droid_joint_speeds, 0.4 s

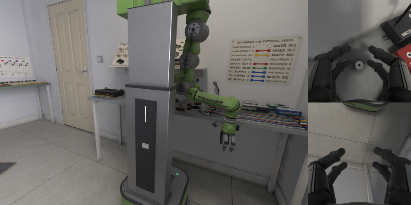R joints 101 -12 -9 104 149 101 35, 36 -435 659, 0 0 -100, 98 22 0, 60, tips 18 -38 147, 18 38 147, -18 38 147, -18 -38 147. L joints -38 5 33 59 157 62 -97, 589 -170 851, 60 -35 -72, -51 -86 0, 36, tips 18 26 146, 18 -26 147, -18 -26 146, -18 26 146. Torso joints 727. Base. Camera -845 -375 1107, 87 42 -24, 44 -90 2

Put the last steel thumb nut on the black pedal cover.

[0.00, 0.00, 0.00, 0.00, 0.00, 0.00, 0.00, 0.52, 0.000, 0.000, 0.000, 0.000, 0.000, 0.000, 0.000, 0.000, 0.000, 0.000, 0.000, 0.000, 0.00, 0.12, -0.02, -0.14, -0.04, 0.13, -0.04, 0.72, 0.000, 0.000, 0.000, 0.000, 0.000, 0.000, 0.000, 0.000, 0.000, 0.000, 0.000, 0.000, 0.000, 0.000, 0.000, 0.000]
